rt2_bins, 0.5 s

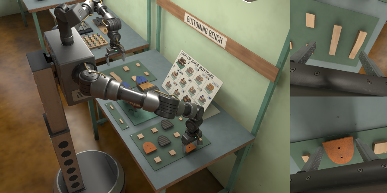R 532 -506 20, 0 0 -100, -99 -10 0, 81. L 402 268 191, 0 0 -100, -100 -4 0, 108. Base. Camera -173 -1308 1315, 34 67 -66, 89 -45 0

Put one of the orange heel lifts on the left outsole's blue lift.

0 128 128 127 128 128 128 97 128 128 128 128 128 128 5 128 128 128
